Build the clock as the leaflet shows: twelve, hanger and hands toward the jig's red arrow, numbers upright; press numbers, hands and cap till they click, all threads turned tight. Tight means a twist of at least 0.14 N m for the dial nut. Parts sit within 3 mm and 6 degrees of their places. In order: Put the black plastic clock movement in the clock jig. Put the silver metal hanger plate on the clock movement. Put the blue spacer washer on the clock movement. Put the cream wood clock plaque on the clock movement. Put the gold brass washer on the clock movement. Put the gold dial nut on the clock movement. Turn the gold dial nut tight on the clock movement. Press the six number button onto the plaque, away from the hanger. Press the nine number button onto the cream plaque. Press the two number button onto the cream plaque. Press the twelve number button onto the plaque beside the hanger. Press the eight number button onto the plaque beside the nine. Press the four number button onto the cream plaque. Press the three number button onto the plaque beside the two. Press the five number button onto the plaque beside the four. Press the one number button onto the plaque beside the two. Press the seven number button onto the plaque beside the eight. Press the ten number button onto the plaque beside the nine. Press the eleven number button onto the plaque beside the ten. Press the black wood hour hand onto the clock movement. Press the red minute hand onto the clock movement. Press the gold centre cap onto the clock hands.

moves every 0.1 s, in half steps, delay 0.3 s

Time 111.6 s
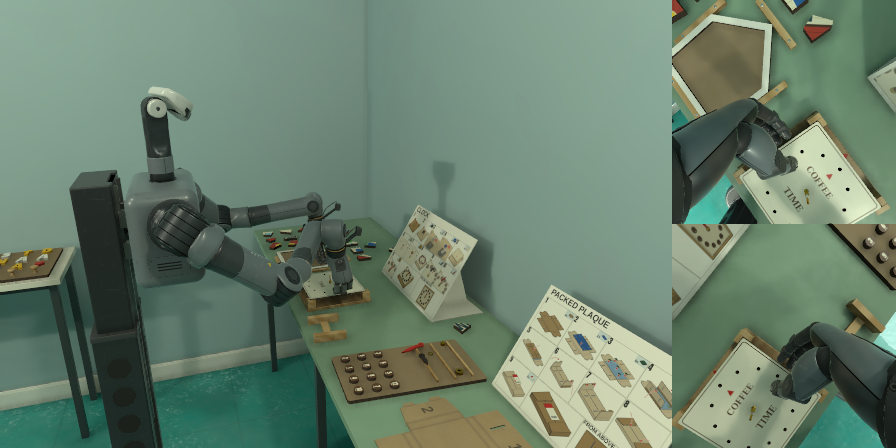C519 R495688647487570570528571435029t517524624i526569625m506570625r485570621e457645548 L484688699529571436515430430029t517476624i526431625m506430625r485430621e387644683

hold
hold
hold
hold
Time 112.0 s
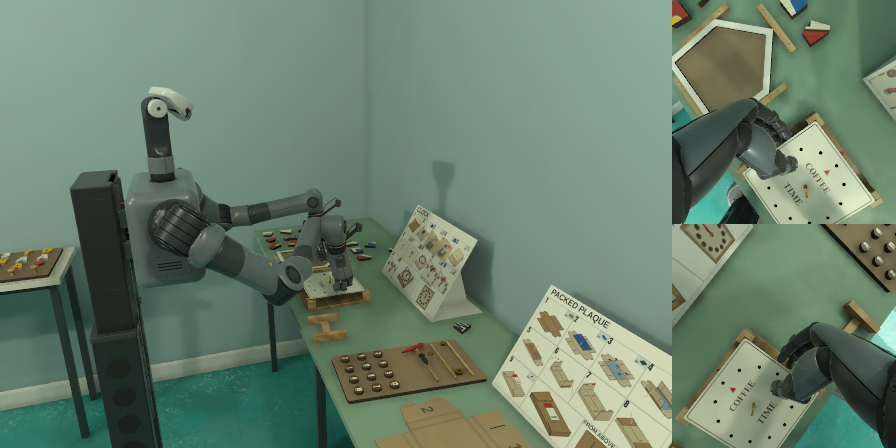C519 R495686646486570570528571435029t517524624i526569625m506570625r485570621e457645548 L484686699529571435515430430029t517476624i526431625m506430625r485430621e387643683

R500500500
R500502502
hold
R500500500
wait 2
Rt500499500i500501500
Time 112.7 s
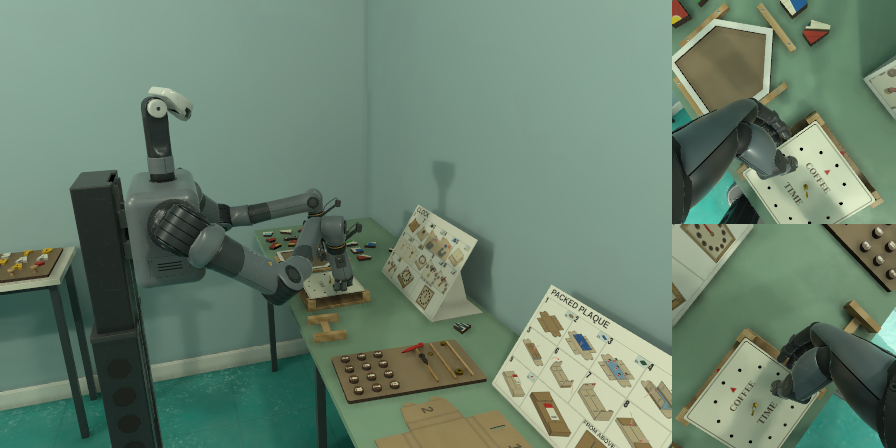C519 R495687647486570570528571435029t517524624i526569625m506570625r485570621e457644548 L484686699529570435515430430029t517476624i526431625m506430625r485430621e387643683

Rt500494501i501507502m500495497r500498499
Rt500482502i502520503m500482483r501485491
Rt500471500i503528501m500477467r502474474
Rt500470497i502527497m500481459r501474456
Rt501479496i502517496r500487459
Rt500489497m500498483r500498477
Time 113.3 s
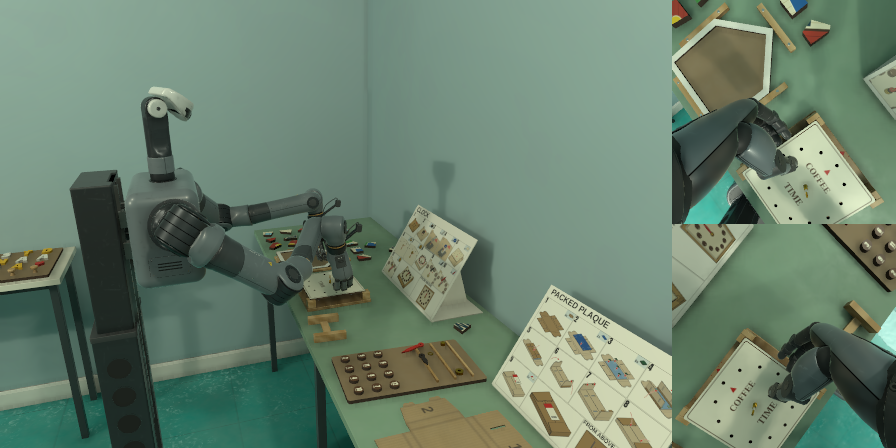C519 R495687647486570570528571435046t517508626i527588628m506552608r487554610e457644548 L484686699529570435515430430029t517476624i526431625m506430625r485430621e387643683

Rt500496499m500500493r500499492
Rm500500496r500499495
hold
B499500502
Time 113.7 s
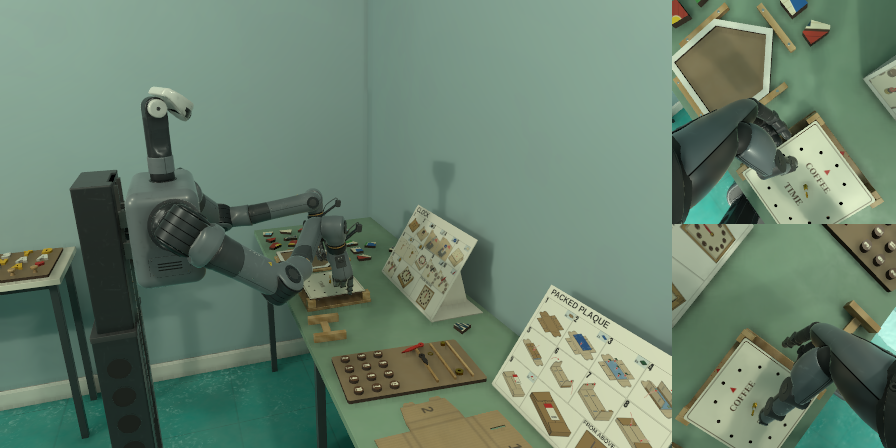C519 R495687647486570570528571435070t517487622i529603624m506544576r487541571e457644548 L484686699529570435515430430029t517476624i526431625m506430625r485430621e387643683

B493500511
B483500526
R494496501 L494498501 B472499544
B463498559
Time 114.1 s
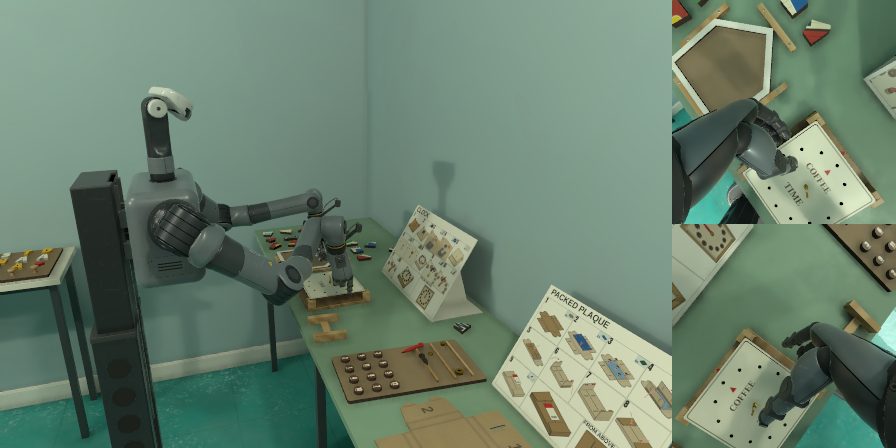C519 R494687647486570570528571435070t517487622i529603624m506544575r487540567e456644548 L483687700530571436515430430029t517476624i526431625m506430625r485430621e385643683

R488494504 L488496502 B457497569
L492496501500498498500 B454496573
R500500498500498500500 B452496574
B453496569
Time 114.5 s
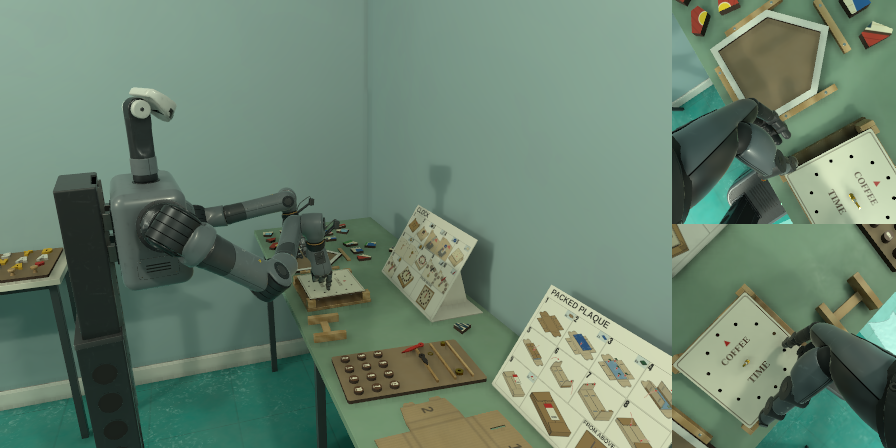C519 R466687660475570567538571440070t517487622i529603624m506544575r487540567e444644556 L447687710539570441526430433029t517476624i526431625m506430625r485430621e354643679

B458497561
B465497552
B474498538
R508504501 L508504501 B484499521
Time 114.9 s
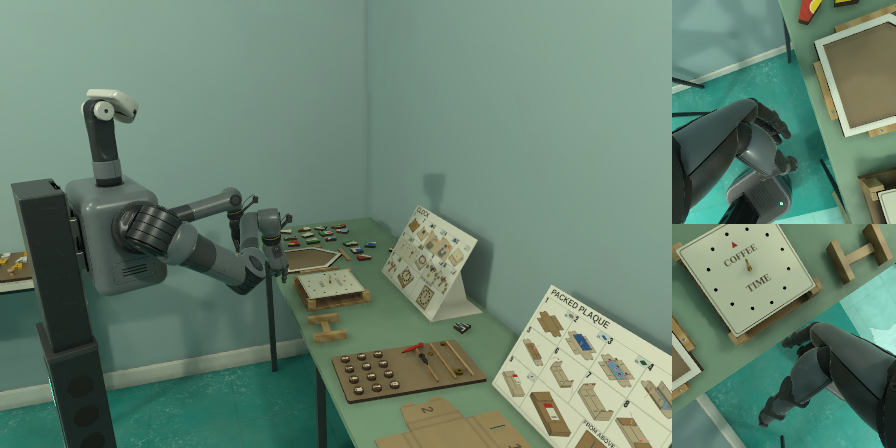C519 R426686670462570560550570450070t517487622i529603624m506544575r487540567e426644564 L397686716551570451539430441029t517476624i526431625m506430625r485430621e313644666

hold
R510502499500502502500 L512502500500502502500 B501499498
B504499499
R502500502500500500500 B504499500
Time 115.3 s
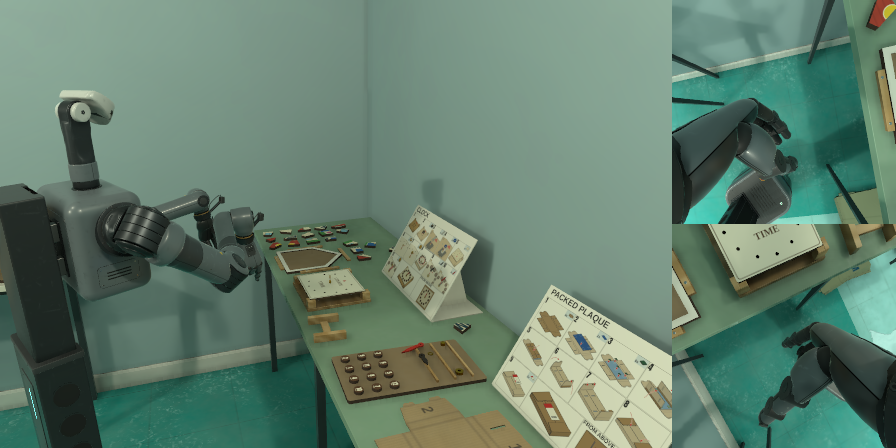C519 R410686672457570557554570454070t517487622i529603624m506544575r487540567e419644566 L378686714555570455543430444029t517476624i526431625m506430625r485430621e298644658

B507499499
B516499494
B528499488
R508506503 B539498483
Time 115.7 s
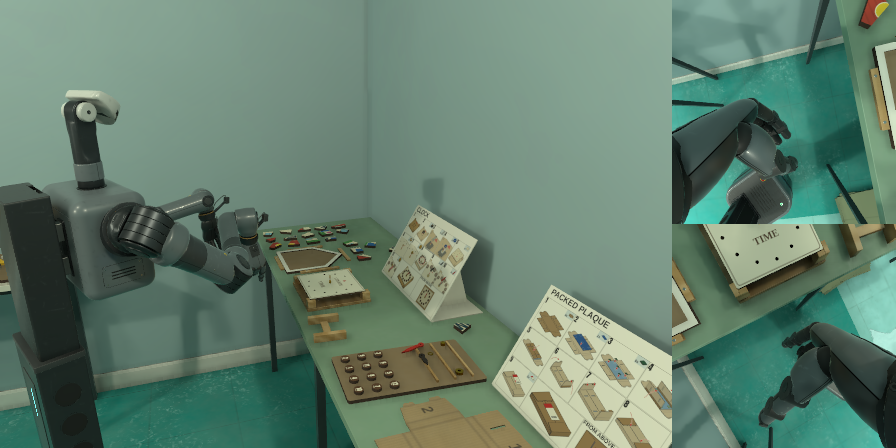C519 R414686673458570558553571453070t517487622i529603624m506544575r487540567e421644567 L382686715554570454543430443029t517476624i526431625m506430625r485430621e301643660

B547498480
R506504501 B554498477
B559498475
L500498498 B562498472
